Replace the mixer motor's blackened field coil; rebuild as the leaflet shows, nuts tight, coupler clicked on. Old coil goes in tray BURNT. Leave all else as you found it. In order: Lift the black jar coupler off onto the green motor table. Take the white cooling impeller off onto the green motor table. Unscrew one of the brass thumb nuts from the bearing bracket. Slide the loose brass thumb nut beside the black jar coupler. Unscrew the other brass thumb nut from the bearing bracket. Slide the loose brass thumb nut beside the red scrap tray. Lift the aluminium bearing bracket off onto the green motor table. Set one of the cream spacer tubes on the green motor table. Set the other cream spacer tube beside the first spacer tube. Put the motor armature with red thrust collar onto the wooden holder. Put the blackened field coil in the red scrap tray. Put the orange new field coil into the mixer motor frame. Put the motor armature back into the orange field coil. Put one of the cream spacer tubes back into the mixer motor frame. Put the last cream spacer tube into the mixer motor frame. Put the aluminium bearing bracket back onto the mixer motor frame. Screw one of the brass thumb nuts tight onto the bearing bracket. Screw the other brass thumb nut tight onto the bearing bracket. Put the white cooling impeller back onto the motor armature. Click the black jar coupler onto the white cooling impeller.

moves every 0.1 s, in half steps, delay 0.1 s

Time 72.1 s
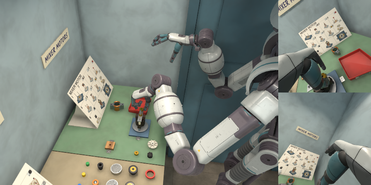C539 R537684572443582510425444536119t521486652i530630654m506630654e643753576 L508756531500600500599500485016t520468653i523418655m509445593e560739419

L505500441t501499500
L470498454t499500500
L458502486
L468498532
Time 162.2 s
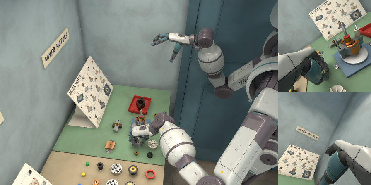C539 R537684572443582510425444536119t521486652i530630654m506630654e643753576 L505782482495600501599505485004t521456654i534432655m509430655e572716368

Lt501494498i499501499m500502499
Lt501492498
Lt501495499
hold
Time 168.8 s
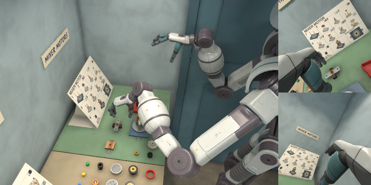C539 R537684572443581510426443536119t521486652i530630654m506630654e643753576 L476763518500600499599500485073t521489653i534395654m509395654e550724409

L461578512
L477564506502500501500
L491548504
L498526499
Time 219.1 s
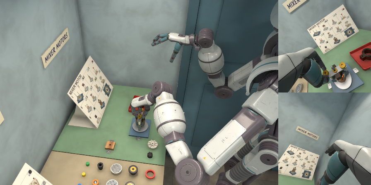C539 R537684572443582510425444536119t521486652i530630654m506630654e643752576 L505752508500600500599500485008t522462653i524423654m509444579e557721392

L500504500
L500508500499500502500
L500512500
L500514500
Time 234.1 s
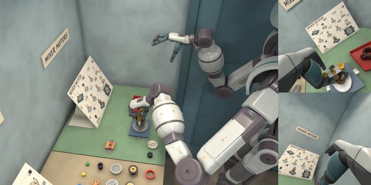C539 R537684572443582510426444536119t521486652i530630654m506630654e643752576 L502757506500600500599500485018t524470654i523418655m509446593e559722390

L539502522
L519500556e488524549
L488502557e480516553
L462502529i501508499
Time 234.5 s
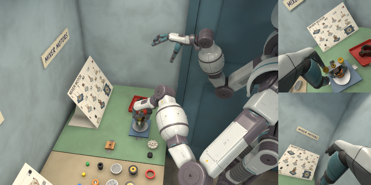C539 R537684571443582510425444535119t521486652i530630654m506630654e643752575 L508757510500600500599500485017t521466653i522413655m509446593e558725395

L460498480
L481500444i500501500
L514500444i500499500
L536500469
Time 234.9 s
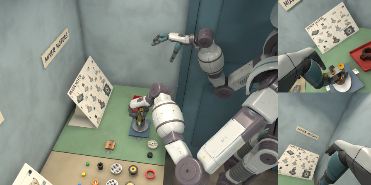C539 R537684572443582510426444536119t521486652i530630654m506630654e644752576 L503757506500600500599500485018t524470654i523418655m509446593e559722390

L537502521
L519502556
L488502557
L464502529i501508499e481500530
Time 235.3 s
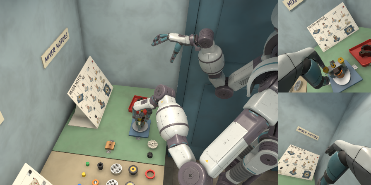C539 R537684571443582510425444535119t521486652i530630654m506630654e643752575 L508757510500600500599500485017t521466653i522413655m509446593e559726396

L460498480
L478498446502498501500t501500500i500501500
L503498461502486501500
L518498497500472500500t494495499
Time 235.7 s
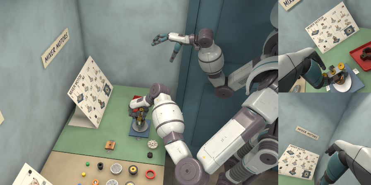C539 R537684572443582510426444536119t521486652i530630654m506630654e643752576 L502757506500600500599500486019t525471654i523418655m509446593e559723392

L518500518500464500500t497496499
L509500513498466499500t499499500
L503498505498478499500
hold
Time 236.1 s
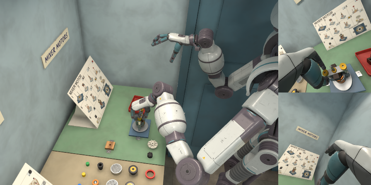C539 R537684572443582510425444536119t521486652i530630654m506630654e643752576 L505757508500600501600499509014t521466653i523418655m509446593e559729400

L501500496t501500500
hold
hold
hold
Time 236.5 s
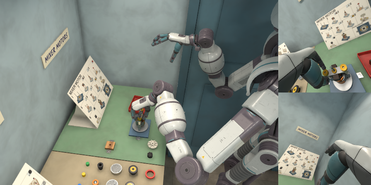C539 R537684571443582510425444535119t521486652i530630654m506630654e643752576 L505757508500600500599500511014t521466653i523418655m509446593e559729401

L499500502
hold
hold
L500502500
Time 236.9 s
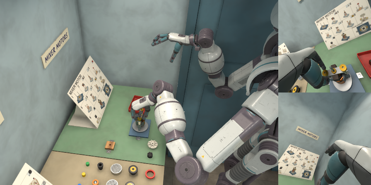C539 R537684572443582510425444536119t521486652i530630654m506630654e643752576 L505757508500600500599500510014t521466653i523418655m509446593e559729401

hold
hold
L500500500500486500500t500496500i500503500
L500502500500474500500t500495500i501505500
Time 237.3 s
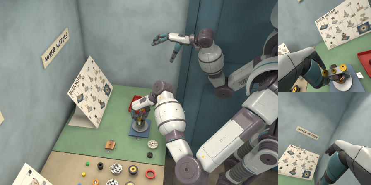C539 R537684572443582510425444536119t521486652i530630654m506630654e643752576 L505757508500600500599500511014t521466653i523418655m509446593e559730402

L499502502500478500500t500495500e497510524
Lt500495500i500502500
L500500500t500496499i500505499m500500499
Lt502487496i502513496m500500497
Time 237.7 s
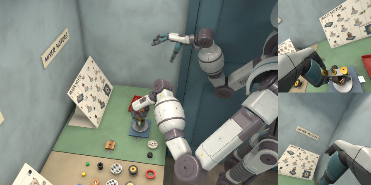C539 R537684572443582510426444536119t521486652i530630654m506630654e643752576 L505757508500600500597500523008t521462654i523421655m509446593e559731405

Lt503479493i504521493m500501496
Lt502478492i504523492m500500496
L500500500500504500500t502477492m500500496
L500500500500522500500m500500496
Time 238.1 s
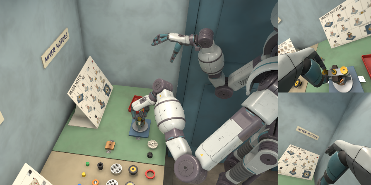C539 R537684572443582510425444536119t521486652i530630654m506630654e643752576 L505757508500600500597500523005t522460653i524423655m509446589e559731405

L498500499500542500500t502478493m500500496
L498498499500552500500i504523492m500500496
L499498502502554501500
L499500502502556501500m500500496
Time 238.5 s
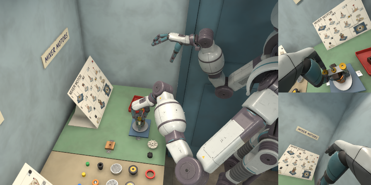C539 R537684571443581510426443535119t521486652i530630654m506630654e643752576 L505757508500600499600500495006t523461653i523423655m509446584e558725395

L499498502502556501500e497450439
L499498502502556499500
L499498502502552499500t499477492m500499498
L499498502502534499500
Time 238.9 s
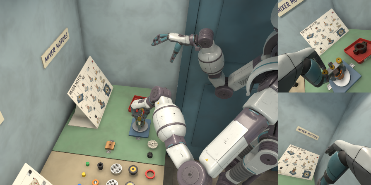C539 R537684571443582510425444535119t521486652i530630654m506630654e643752576 L505757508500600499591500458006t524461653i523423655m509446580e558715384

hold
hold
hold
Lt497483495i503518495m500499500
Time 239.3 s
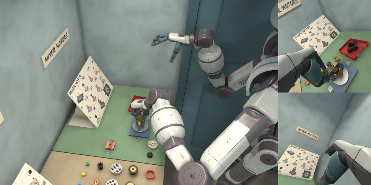C539 R537684572443582510425444536119t521486652i530630654m506630654e643752576 L505757508500600500586500449007t525461653i523422655m509445579e558714383

L501496502t499494499i501506499m500499500
Lt500501500i500499500m500501500
Lm500501500
Lt500500499
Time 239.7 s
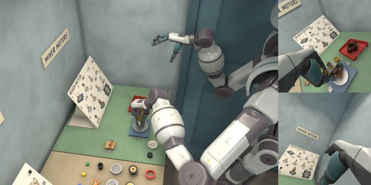C539 R537684572443582510426444536119t521486652i530630654m506630654e643752576 L505757508500600500586500449010t525463654i523421655m509445579e558714383

L500496500t500500499i500499500
L499480498t500503500i499497500
L500464500500498500500t499507500i499494499m500500504
L500458506500486500500t498506500m500500507
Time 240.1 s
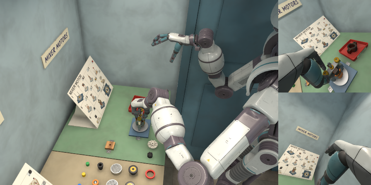C539 R537684572443582510425444536119t521486652i530630654m506630654e643752576 L505753508500600500586500450014t525466653i523418655m509445580e557713383

L504468516500474500500t498503500i500497500m500500510
L505478524500466500500t498500500
L505486533498464499500t498500500m499500506
L504494535498462499500
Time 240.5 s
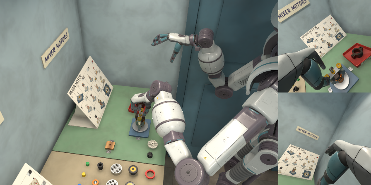C539 R537684572443582510425444536119t521486652i530630654m506630654e643752576 L506748512500600501595500468018t522469653i523414655m509446590e555718392

L506500537498462499500m500500503
L506502535500462500500
L508506538499464502500m500500501e490530576
L506508535498464501500
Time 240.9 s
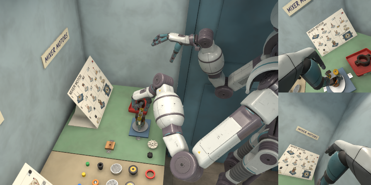C539 R537684572443582510425444536119t521486652i530630654m506630654e643752576 L507748519500600501600500494018t522469653i523415655m509446593e553726408

L504512535498464499500
L505516533498464499500
L504520528498466499500
L505526518498478499500
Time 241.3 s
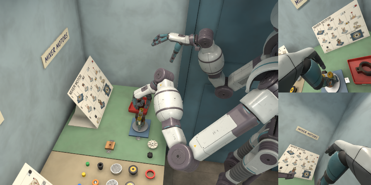C539 R537684572443582510425444536119t521486652i530630654m506630654e643752576 L507750526501600500598499519018t522469653i523415655m508446593e553732422

L502530507
L500530500499498502500
L501524498
hold
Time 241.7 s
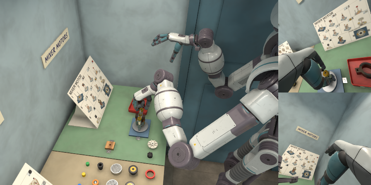C539 R537684571443582510425444535119t521486652i530630654m506630654e643752576 L508756527500600500597500523018t522469653i523415655m508446593e555735424

L498504499
hold
hold
hold
hold
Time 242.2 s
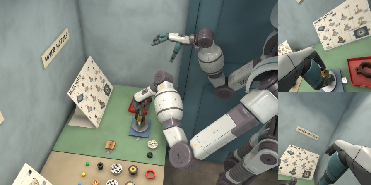C539 R537684572443582510425444536119t521486652i530630654m506630654e643752576 L508757527500600500597500523018t522469653i523415655m508446593e555735424

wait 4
L501498498
hold
hold
hold
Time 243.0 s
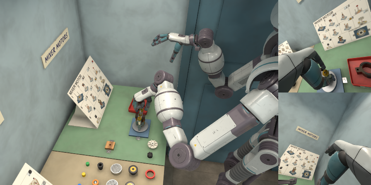C539 R537684572443582510425444536119t521486652i530630654m506630654e643752576 L508757526500600500597500523018t522469653i523415655m508446593e555735424

L498502499t500497500i500503500
L494502498t500496500i500505500
Lt500496500i500505500
Lt500496500i501505500
Lt500501500i501505500
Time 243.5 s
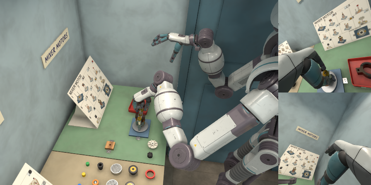C539 R537684572443582510425444536119t521486652i530630654m506630654e643752576 L507757526500600500597500523013t522466653i523420655m508446593e555734423

L500502500i501505500
Li500505500
Lt500496499i500504499
Lt501486497i502511496m500500497
Lt502478494i503519493m500501496
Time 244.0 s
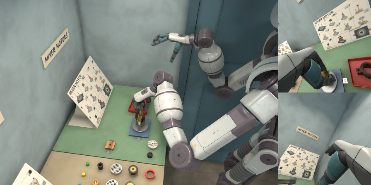C539 R537684572443582510425444536119t521486652i530630654m506630654e643752576 L507757526500600500597500523011t522466653i524424655m508446593e555735423

L500500500500504500500t502477493i503521492
L500498500500522500500t502484496i502515495m500500496
L500498500500542500500t501492498i501508497m500500496e490474449
L500498500500552500500m500500496
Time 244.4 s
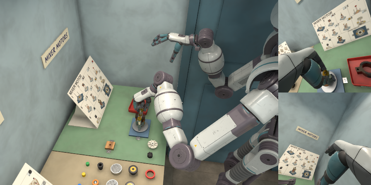C539 R537684572443582510425444536119t521486652i530630654m506630654e643752576 L507757526500600500599500514008t522464653i524425654m509446587e554732418

L500498500502554501500t500489498i502511497m500500496
L500498500502554499500t499487497i502513496m500500496
L500498500502556499500t499485496i503516495m500500496
L500498500502556501500t498483495i503518494e492458441
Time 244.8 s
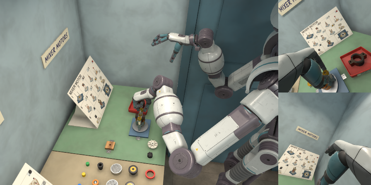C539 R537684572443581510426444535119t521486652i530630654m506630654e643752576 L507757526500600499597500476007t525463653i524425654m509446582e553726407

L500498500502552501500t497481494i503520493m500499498
L501498498502534499500t496480493i504522492m500499498
Lm500498498
L500498500
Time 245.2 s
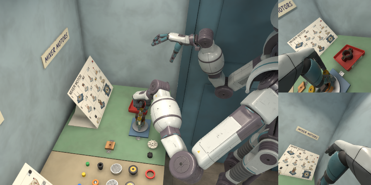C539 R537684571443582510425444536119t521486652i530630654m506630654e643752576 L507757526500600500586500450007t527462653i524424655m509445579e552721400

L500498500500502500500
Lt494481494
hold
Lt495486496i503517494
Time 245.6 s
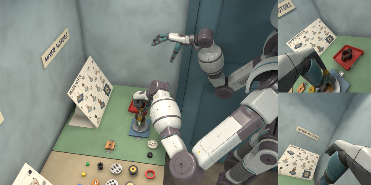C539 R537684572443582510425444536119t521486652i530630654m506630654e643752576 L507757526500600500586500449008t526462653i524425654m509444578e552721400

Lt498495499i501506499
L500496500t501500500i500499500
Lt500500499
Lt500500499i500499500
Lt499501500
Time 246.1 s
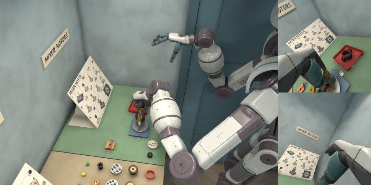C539 R537684571443582510425444536119t521486652i530630654m506630654e643752576 L507757526500600500586500449011t527464653i524422655m509444578e552720400

L500496500t500503500i500498499
L500480500t498507500i499491499m500502503
L503460497t496510501i498488500m500500505
L511442478500494500500t496512500i498487500m500500507
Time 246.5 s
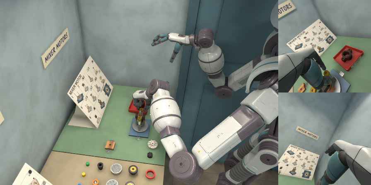C539 R537684572443582510425444536119t521486652i530630654m506630654e643752576 L507753526500600500586500449020t525471653i523414654m509445581e551719400

L520440452500488500500t497512500i499489500m500500508
L531458424500484500500t498512500i499489500m500500507
L540482407501482498500t499511500i500489500m500501506e524464417
L544508400499482498500t499507500m500500504e534462406
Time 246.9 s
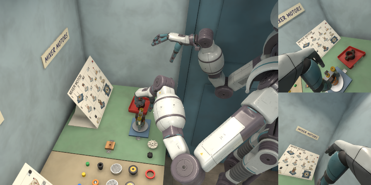C539 R537684572443582510425444536119t521486652i530630654m506630654e643752576 L513744513500600501591501458042t522485653i521400654m509445590e553714388

L541528402498482499500t499503500e542460408
L539548409498482499500m500500501
L534562418498482499500
L529578429498484499500
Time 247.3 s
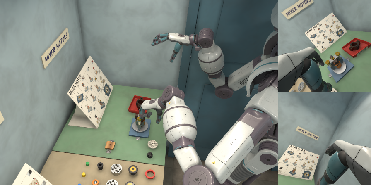C539 R537684572443582510425444535119t521486652i530630654m506630654e644752576 L521753494500600500595500470047t521488653i522396654m509445593e563706371

L523588442500484500500
L517596457500484500500
L510594472500484500500
L506576485500488500500e520528504
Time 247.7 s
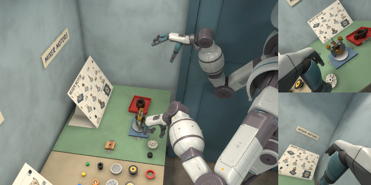C539 R537684571443582510425444536119t521486652i530630654m506630654e644752576 L524771484500600501598500481047t521488653i522396654m509446593e571708364

L504554495498490499500e510524507
L502528501
L500510500
hold
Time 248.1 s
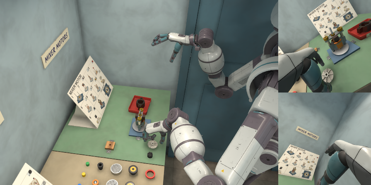C539 R537684572443582510426444536119t521486652i530630654m506630654e644752576 L525778484500600500599500485047t521488653i522396654m509446593e572711365

hold
Lt501498500i500502500
L501504498t500495500i500505500
L501508498t500498500i500502500
L501510496
